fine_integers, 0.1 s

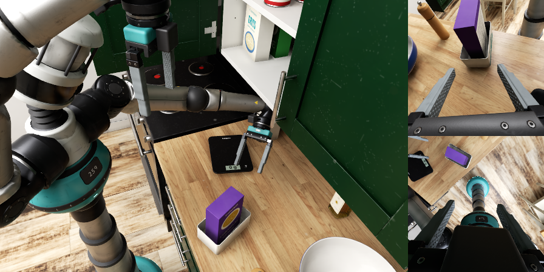R 273 48 1547, 0 0 -100, 0 -100 0, 80. L 401 360 1077, -2 -77 -63, -96 18 -19, 80. Camera 525 -325 1862, -29 67 -69, 92 40 1
27344,4766,154700,-31382,9,-28,8000,40150,35997,107738,14687,-19471,9015,8000

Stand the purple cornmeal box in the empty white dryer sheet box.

done
